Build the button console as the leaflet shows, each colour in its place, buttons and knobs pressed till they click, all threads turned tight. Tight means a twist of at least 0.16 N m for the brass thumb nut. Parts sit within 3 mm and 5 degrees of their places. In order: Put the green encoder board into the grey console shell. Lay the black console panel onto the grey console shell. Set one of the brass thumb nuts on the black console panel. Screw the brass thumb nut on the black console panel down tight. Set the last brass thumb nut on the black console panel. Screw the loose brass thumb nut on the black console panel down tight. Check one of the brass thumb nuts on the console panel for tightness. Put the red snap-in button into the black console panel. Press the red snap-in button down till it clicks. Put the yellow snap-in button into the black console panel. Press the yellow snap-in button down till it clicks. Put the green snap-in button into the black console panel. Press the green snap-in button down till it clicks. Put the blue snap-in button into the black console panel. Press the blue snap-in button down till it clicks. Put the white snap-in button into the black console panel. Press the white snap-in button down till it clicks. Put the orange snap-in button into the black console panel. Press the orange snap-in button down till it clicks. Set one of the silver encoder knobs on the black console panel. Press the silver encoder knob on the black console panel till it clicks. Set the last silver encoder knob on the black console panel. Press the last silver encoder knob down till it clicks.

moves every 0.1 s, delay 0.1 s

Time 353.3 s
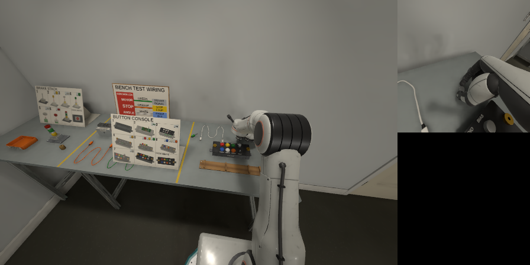C542 R571674432488594533589495545005t521548676i526587678m505561605r486557594l470555585e546555309 E508541

R498476491m501500495r500500496l501501496
R495468481500499500500m501500496r500500496l501501496
R492468471500498500500t500503499i499498499m501500496r500500496
R490472465500497500500t499494502i498505502m501500507r500500506l500499505
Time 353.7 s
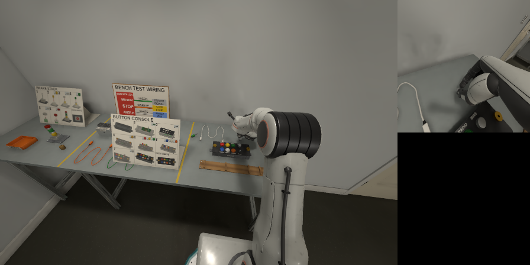C542 R570666428488594533589495545000t523555674i525579676m508561598r486557588l470556580e545550302 E508541

R493485476t499497502i498503502
R498496492t499498502
R500501499t500503501i500497501m500501502
Rt500504500i500496500
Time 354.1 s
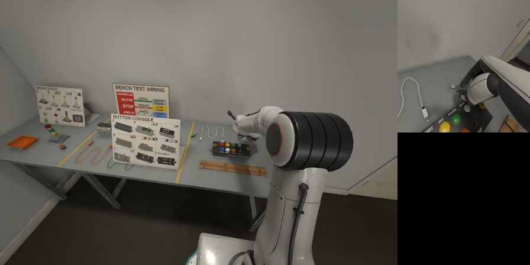C542 R568658419488593533588495547000t522552676i523582678m509561605r486557594l470555584e544543292 E508541

Rt500504500i500495500
R501501501t500494500i499504500
R504507507500501500500t500488500i499511500
R508514513t500483500i499517500
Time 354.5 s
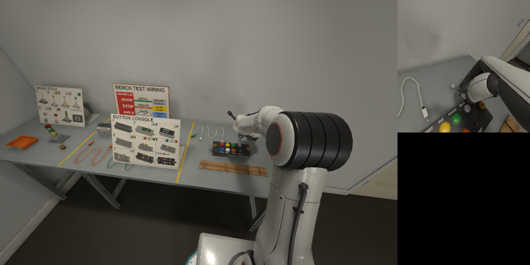C542 R568659419487594533588495548000t522555676i523578678m509562606r486557594l470555585e544544292 E508541

R510519518500501500500t500486500i499515500
R510518518500502501500i499509500
R508515515
R506509510
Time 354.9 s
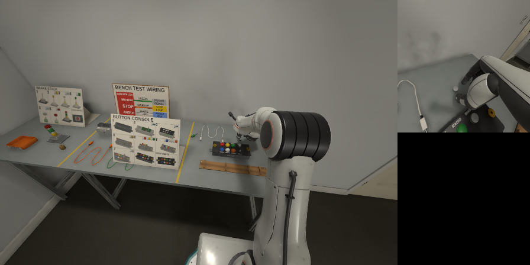C542 R571666427487594532589496546021t522537676i522596678m509562606r486557594l470555585e545550302 E508541

R503504504
hold
R500499499
hold
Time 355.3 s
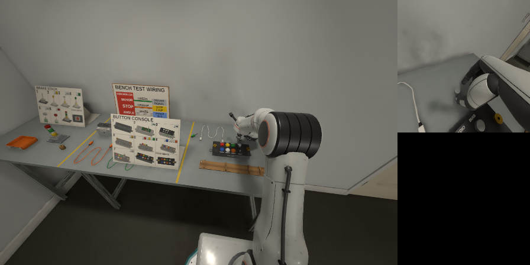C542 R573669429487594532589496545022t522536676i522597678m509562606r486557594l470555585e546552305 E508541

R500501500500501500500
R498507503
R497512505
R498512505500500499500
